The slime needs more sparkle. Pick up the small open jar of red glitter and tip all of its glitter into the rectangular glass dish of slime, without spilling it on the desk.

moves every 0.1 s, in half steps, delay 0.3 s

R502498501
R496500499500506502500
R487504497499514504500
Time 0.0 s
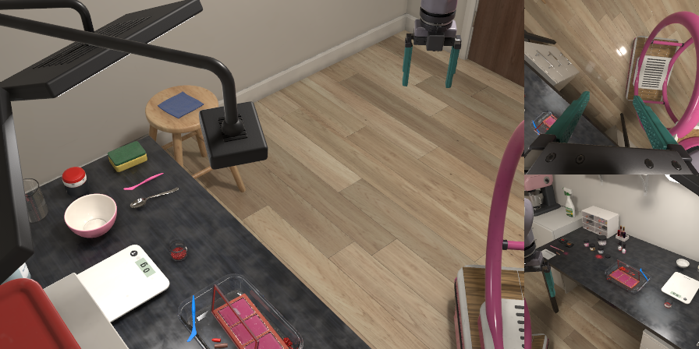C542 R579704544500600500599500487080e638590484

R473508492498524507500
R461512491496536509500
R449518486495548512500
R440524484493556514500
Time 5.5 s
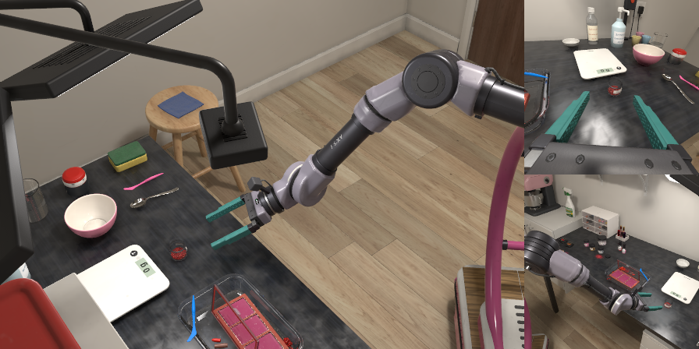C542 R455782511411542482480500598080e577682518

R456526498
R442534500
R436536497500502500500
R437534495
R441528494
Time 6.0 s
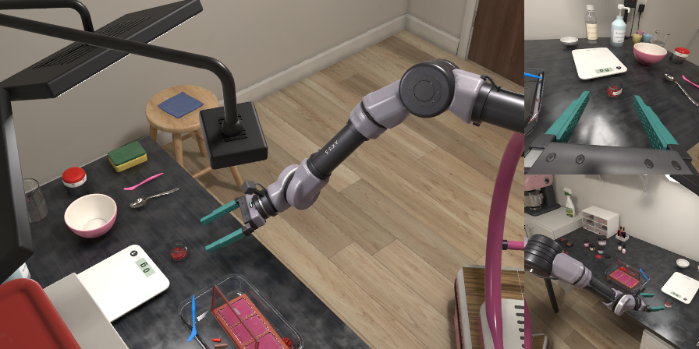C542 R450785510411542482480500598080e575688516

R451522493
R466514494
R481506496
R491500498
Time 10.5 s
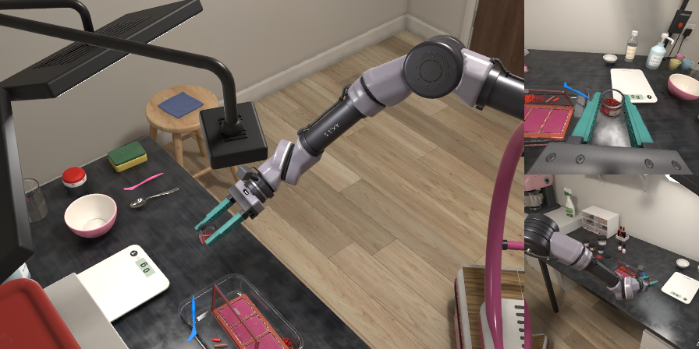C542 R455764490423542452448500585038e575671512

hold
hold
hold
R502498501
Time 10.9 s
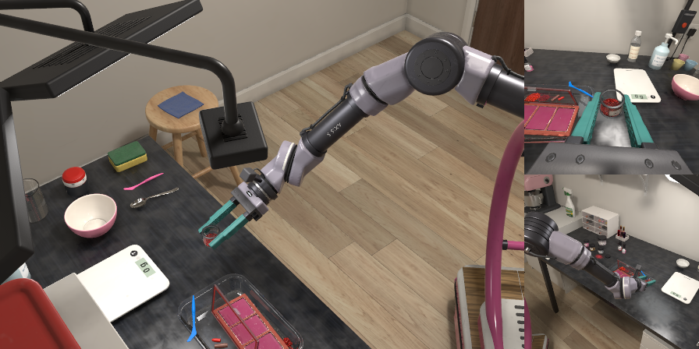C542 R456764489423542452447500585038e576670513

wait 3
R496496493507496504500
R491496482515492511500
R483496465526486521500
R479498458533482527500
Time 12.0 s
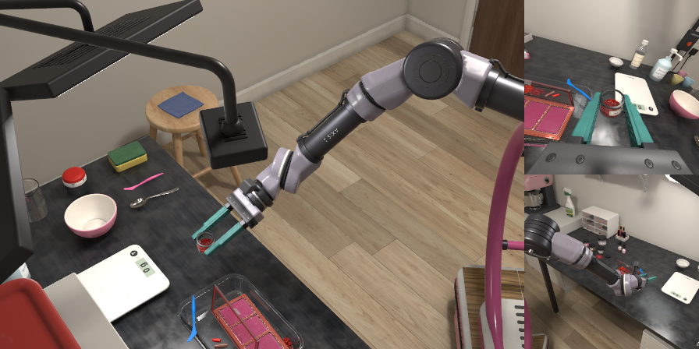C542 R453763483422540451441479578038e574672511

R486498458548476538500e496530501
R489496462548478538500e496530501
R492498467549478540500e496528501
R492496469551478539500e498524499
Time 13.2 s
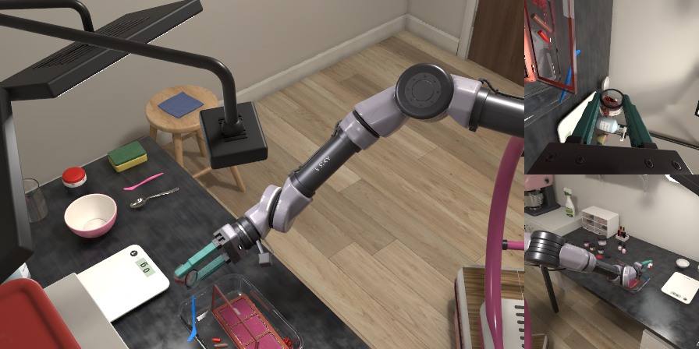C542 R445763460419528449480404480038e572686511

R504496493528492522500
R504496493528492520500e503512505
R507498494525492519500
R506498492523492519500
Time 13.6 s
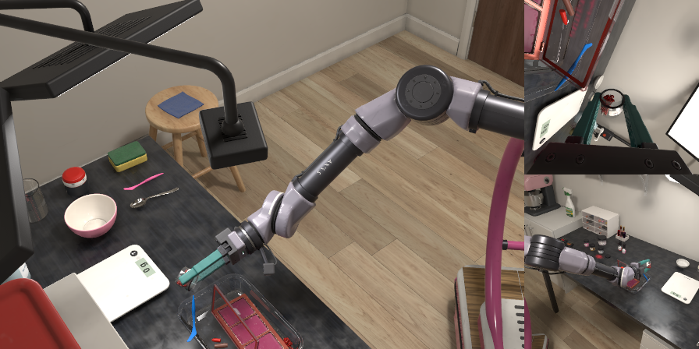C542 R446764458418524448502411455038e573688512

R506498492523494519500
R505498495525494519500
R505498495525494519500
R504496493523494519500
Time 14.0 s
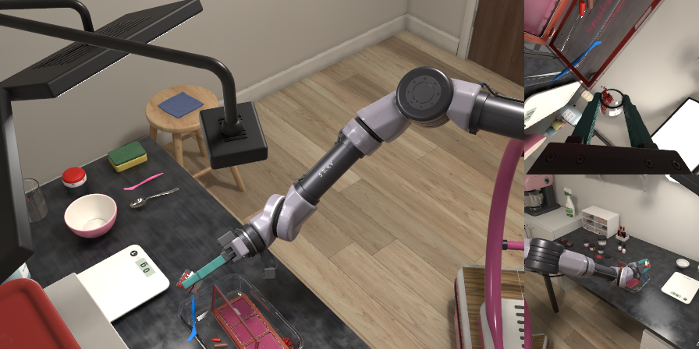C542 R447764457418522448517422440038e573690513

R506496492523494519500
R506496492525494519500
R505496495523494517500
R505496495520494516500
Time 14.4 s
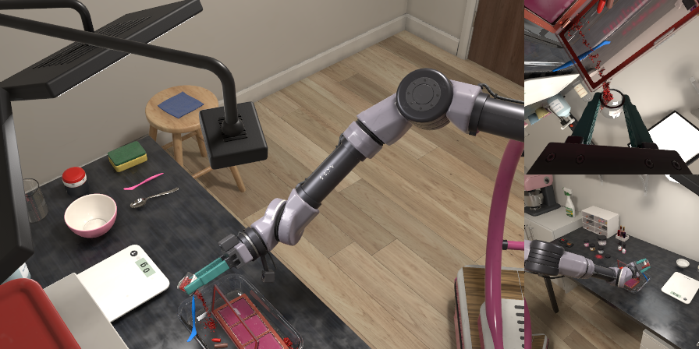C542 R447764455417520448530437428038e574692513

R505498495515496513500
R505498495513498509500
hold
hold
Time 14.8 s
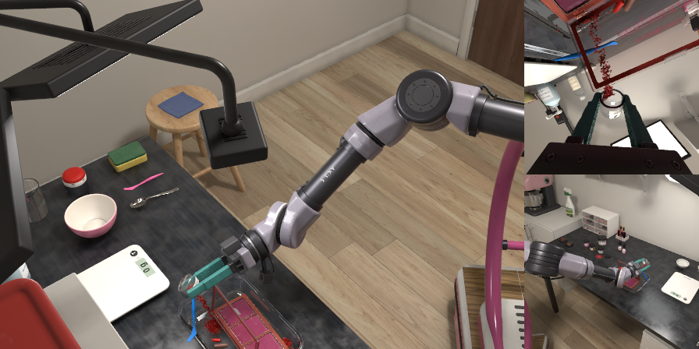C542 R448764454417518447540454421038e574692514

hold
hold
hold
hold
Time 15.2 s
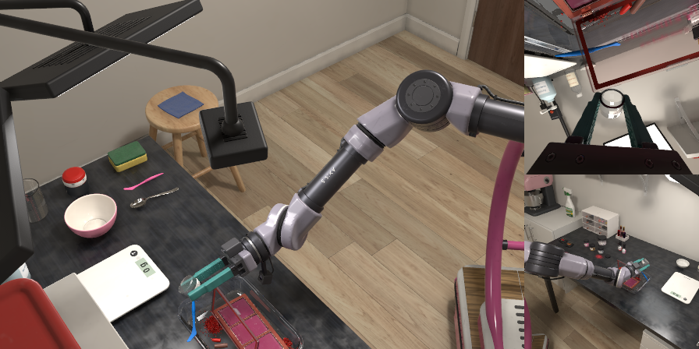C542 R448764453417518448543460419038e574693514

hold
hold
hold
hold
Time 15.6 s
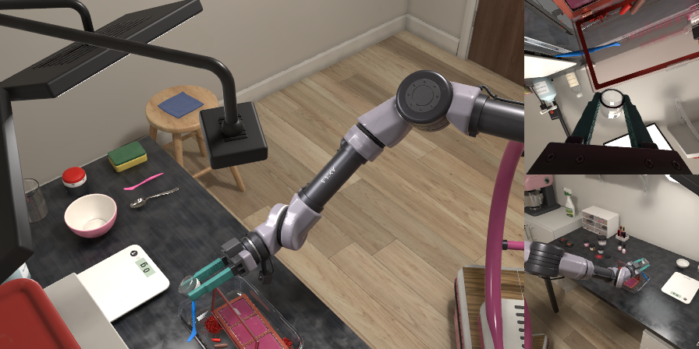C542 R448764453417518448543460419038e574693514

R502494501490502494500e503506503
R501494504478504487500
R500492508465510474500
R497490513452516464500
R496488524445520460500
R494490532443524458500
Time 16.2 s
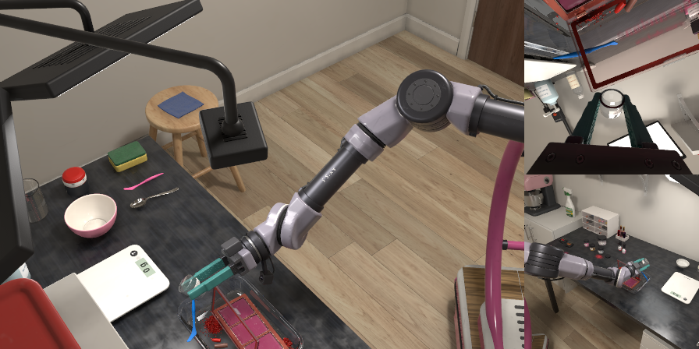C542 R448764454417518448539452421038e574693514

R491492539441526461500e507498513
R488496544441528461500e510506514
R486498553440530463500e510510514
R485500557440532463500e510510514
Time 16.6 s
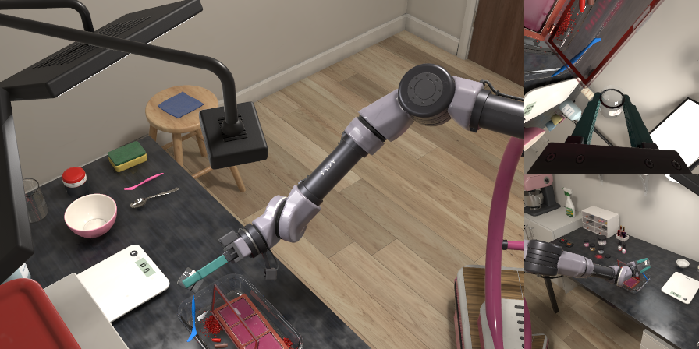C542 R447762458415523452511419442038e575690515

R484504562438534466500e510518514
R483508564439536468500e510524514
R483512564439536470500e512534514
R483516566440536472500e511542512
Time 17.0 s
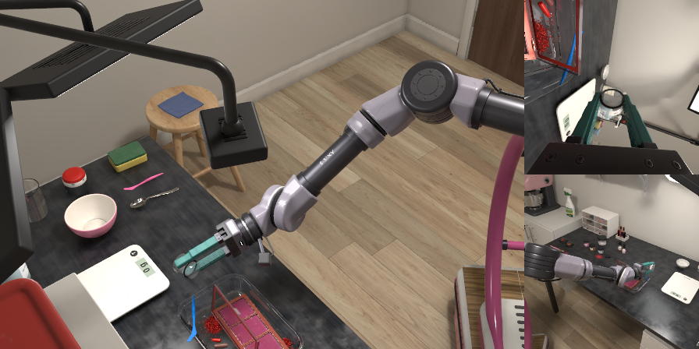C542 R444762468413527459478404483038e577691518

R484520568438538474500e511550510
R484524568436538474500e512556507
R483528564437538476500e510564500
R484532562437536478500e507568494
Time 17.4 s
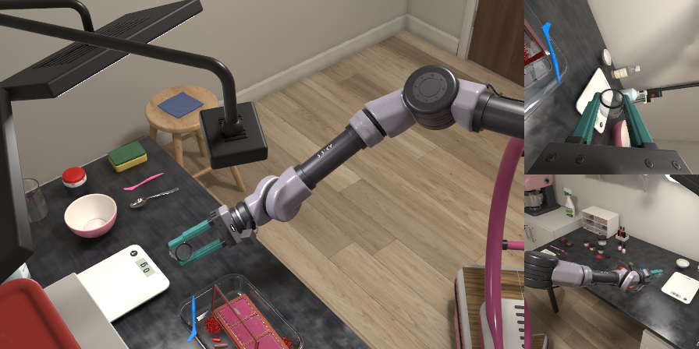C542 R439765482411532469458415533038e579697522

R486540559435536479500e504572485
R486544559435536479500e500572475
R487552548438534480500e495574462
R488558542444530483500e490574449
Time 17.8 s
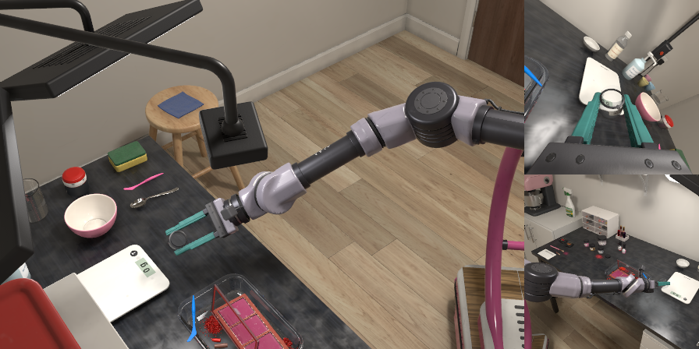C542 R435772495410537477460449576038e582710522

R493562531465520490500
R497556521
R500546510498502500500
R501532504
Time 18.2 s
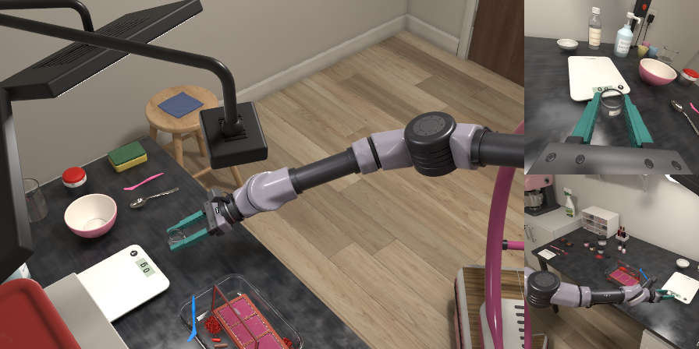C542 R432785507411542482479497598038e581729512

R502520501
R502512500
hold
R504498499
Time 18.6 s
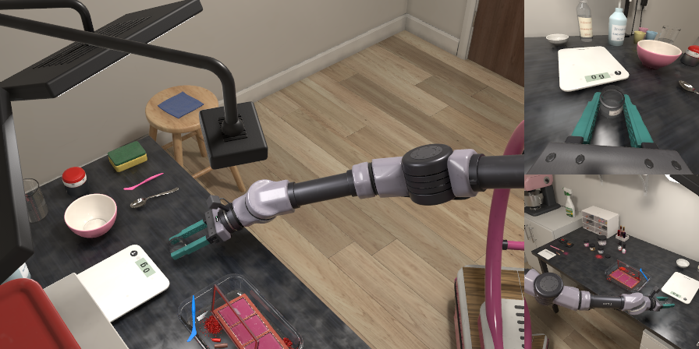C542 R431793509411542482480500598038e579735505

hold
hold
R502498500500500500540
R502498500500500500540
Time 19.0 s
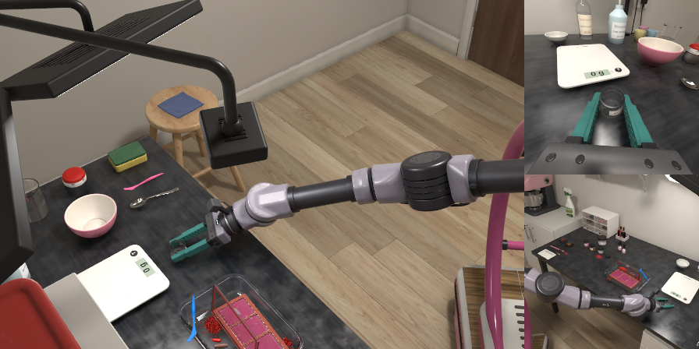C542 R431795509411542482481500598038e578737503

R504498499500500500540
R504498501500500500540
R504498501500500500530
R502496500
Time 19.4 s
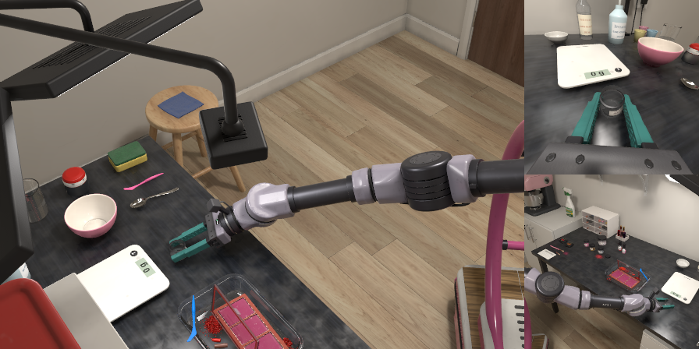C542 R431795508411542482481500598038e578737502

R504494501
R513486503
R526476506
R543458508
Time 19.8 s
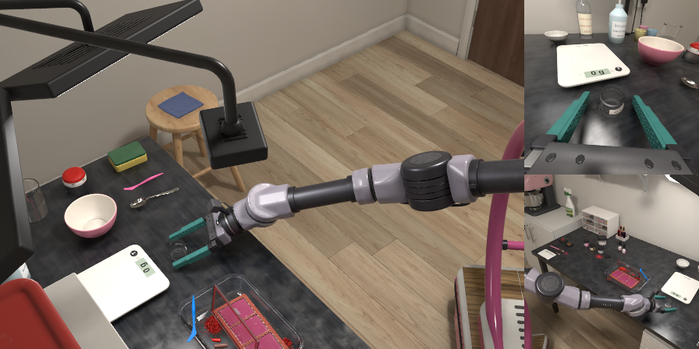C542 R431796509411542482481500598078e578737502

R562444508
R573434511
R573428513
R565424513
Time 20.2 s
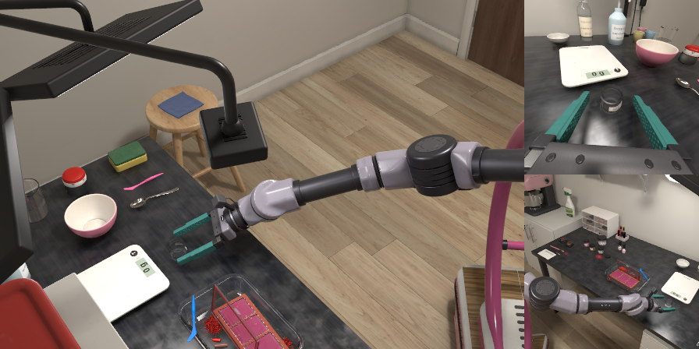C542 R437790510411541483481500598080e587727522

R556426509e527394543
R540440505
R525458502
R510476500
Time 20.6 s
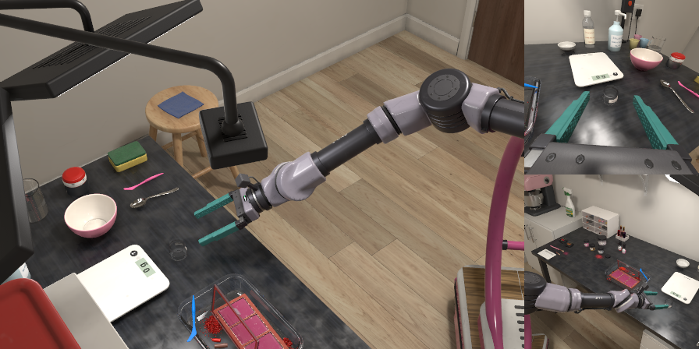C542 R450778512411541483481500598080e592704534

hold
hold
hold
hold
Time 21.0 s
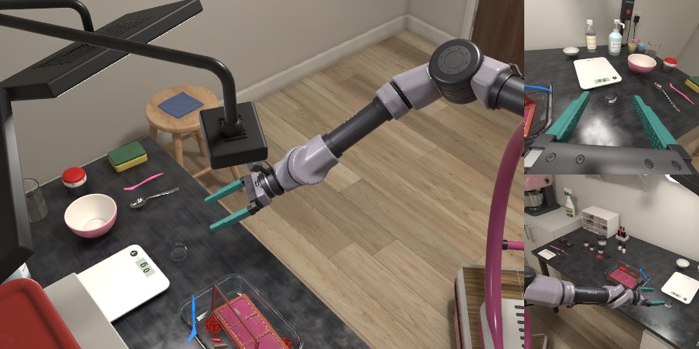C542 R456769513411542483481500598080e595692539

hold
hold
R501496498
hold
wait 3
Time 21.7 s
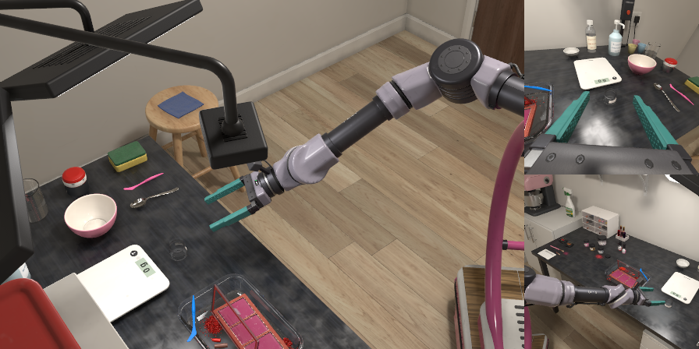C542 R456769513411542482481500598080e595693539

hold
hold
hold
hold
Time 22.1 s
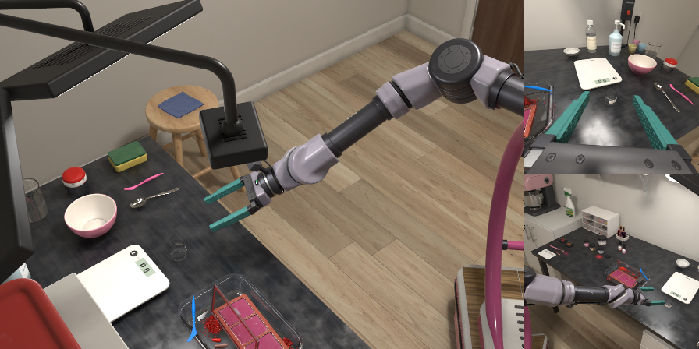C542 R456769513411542482481500598080e595692539

hold
hold
hold
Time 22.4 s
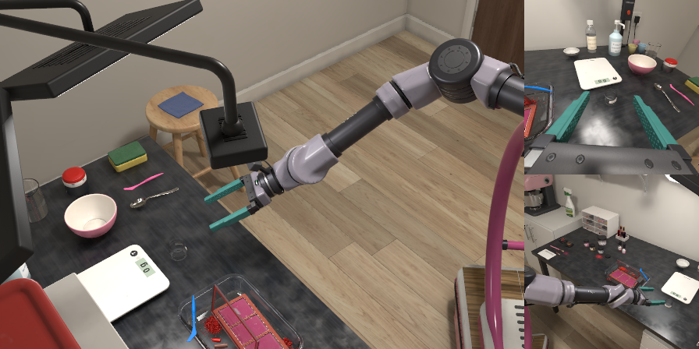C542 R456769513411542482481500598080e595692539

hold
hold
hold
hold
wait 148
done
